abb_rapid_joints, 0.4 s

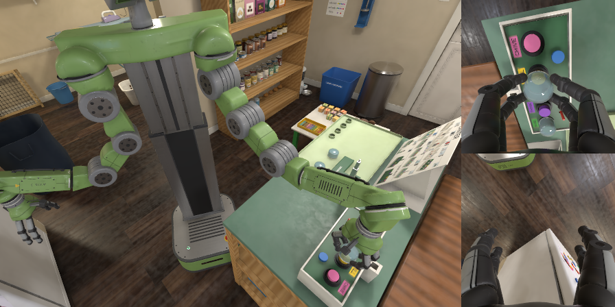R joints 75 -6 45 79 106 164 37, 189 -584 106, 0 0 -100, 100 -10 0, 126, tips 18 -74 147, 18 74 147, -18 74 147, -18 -74 147. L joints 27 50 4 56 126 141 118, 601 462 153, -1 -1 -100, -94 -34 1, 35, tips 19 26 146, 18 -25 146, -18 -25 146, -18 26 146. Torso joints 696. Base. Camera 801 99 853, -72 11 -69, 22 97 -8
T_ROB_R: MoveAbsJ [74.7,-6.3,45.0,79.4,105.7,164.3,36.6], vmax, fine, tool0;
T_ROB_R: g_MoveTo 126.1;
T_ROB_R: Set_thumb [18.4,-73.8,146.7];
T_ROB_R: Set_index [18.4,73.7,146.7];
T_ROB_R: Set_middle [-18.4,73.7,146.7];
T_ROB_R: Set_ring [-18.4,-73.7,146.7];
T_ROB_L: MoveAbsJ [27.2,49.5,3.7,55.6,125.8,140.8,118.4], vmax, fine, tool0;
T_ROB_L: g_MoveTo 35.3;
T_ROB_L: Set_thumb [18.9,26.0,145.9];
T_ROB_L: Set_index [18.4,-25.3,146.3];
T_ROB_L: Set_middle [-18.4,-25.3,146.2];
T_ROB_L: Set_ring [-18.4,26.1,146.3];
Set_torso [695.9];
Set_base [0.0,0.0,0.0];

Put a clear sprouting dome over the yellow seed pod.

T_ROB_R: Set_middle [-18.4,73.6,146.7];
T_ROB_R: Set_ring [-18.4,-73.6,146.7];
T_ROB_L: MoveAbsJ [27.2,49.2,2.3,56.0,128.8,136.9,121.2], vmax, fine, tool0;
T_ROB_L: g_MoveTo 31.8;
T_ROB_L: Set_thumb [18.9,24.6,145.5];
T_ROB_L: Set_index [18.4,-23.4,145.3];
T_ROB_L: Set_middle [-18.4,-23.4,146.1];
T_ROB_L: Set_ring [-18.4,22.6,145.6];
Set_base [0.0,0.1,0.0];
